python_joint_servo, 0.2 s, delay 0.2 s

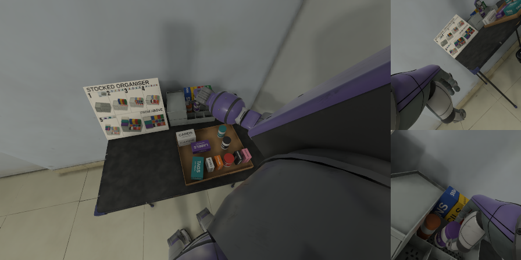R joints 31 37 -26 77 3 -49 54, 549 -387 864, 20 -11 -97, 87 -44 22, 23, tips 15 20 124, 15 71 126, 7 45 63, -10 43 56. L joints -32 20 52 104 90 -68 -86, 176 455 881, 27 3 -96, -81 54 -21, 40, tips 15 -19 124, 24 -74 125, 6 -75 125, -10 -40 66. Torso joints 531. Base. Head -35 55. Camera 73 -41 1416, 47 -33 -82, -57 -82 0
right.servo_j([0.536, 0.653, -0.448, 1.345, 0.056, -0.861, 0.949])
right.gripper.move(0.023)
right.move_thumb(0.015, 0.020, 0.124)
right.move_index(0.015, 0.071, 0.126)
right.move_middle(0.007, 0.045, 0.063)
right.move_ring(-0.010, 0.043, 0.056)
left.servo_j([-0.561, 0.351, 0.904, 1.817, 1.568, -1.187, -1.494])
left.gripper.move(0.040)
left.move_thumb(0.015, -0.019, 0.124)
left.move_index(0.024, -0.074, 0.125)
left.move_middle(0.006, -0.075, 0.125)
left.move_ring(-0.010, -0.040, 0.066)
torso.move(0.531)
base.move(0.000, 0.000, 0.000)
head.move(-0.610, 0.961)

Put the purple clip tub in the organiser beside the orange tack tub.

right.servo_j([0.557, 0.591, -0.468, 1.216, -0.007, -0.772, 0.976])
right.gripper.move(0.008)
right.move_thumb(0.015, 0.027, 0.123)
right.move_index(0.016, 0.064, 0.125)
left.servo_j([-0.561, 0.351, 0.905, 1.818, 1.569, -1.187, -1.495])
left.move_thumb(0.015, -0.020, 0.124)
